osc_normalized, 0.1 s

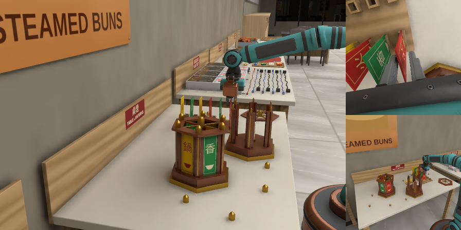R 683 -19 137, 0 0 -100, -100 -7 0, 23. Camera 417 1602 580, 32 -90 -29, -94 -33 0

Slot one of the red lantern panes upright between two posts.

[0.000, 0.000, 0.000, 0.000, 0.000, 0.000, 0.97]
